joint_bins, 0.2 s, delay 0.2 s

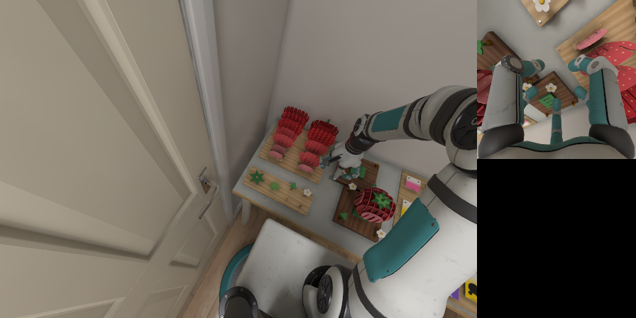R joints -8 23 121 -1 35 9, 506 60 122, 1 -1 -100, 100 -1 1, 72, tips 0 -44 147, 41 -13 147, 26 35 147, -25 35 146, -41 -13 146. Torso joints 710. Base. Camera 1 219 831, 44 24 -87, 48 -88 0

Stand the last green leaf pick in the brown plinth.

108 117 142 128 125 148 115 128 128 128 128 128 128 128 128 128 128 128 128 128 128 128 128 128 128 128
